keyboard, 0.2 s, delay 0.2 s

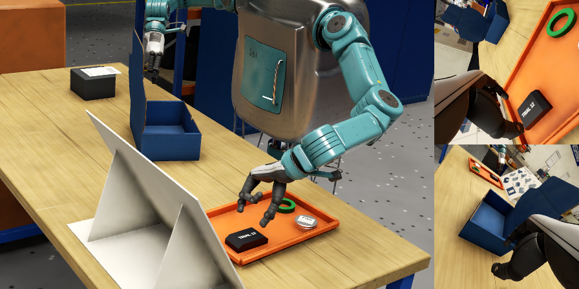R -132 637 1934, 0 99 -13, -2 -13 -99, 24, tips 15 19 124, 15 74 125, 6 44 74. L 139 688 1228, -30 92 -26, 66 0 -75, 35, tips 15 -12 124, 15 -81 125, 6 -44 74. Base. Camera 765, 4 40 92, 100 -9 0

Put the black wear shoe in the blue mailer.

R> x1 L> a1 f17 w1
